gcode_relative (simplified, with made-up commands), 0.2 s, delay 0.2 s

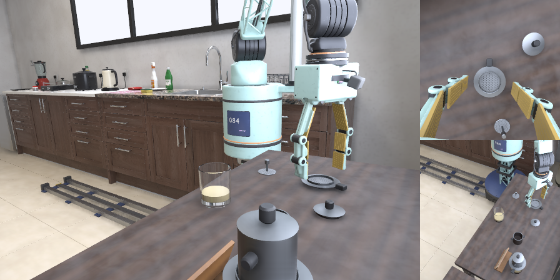R 588 514 49, 0 0 -100, 89 -45 0, 112. Camera 1292 713 288, -77 -59 -23, -60 80 -4

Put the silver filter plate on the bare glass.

G91 G1 X-0.4 Y1.1 Z-9.1
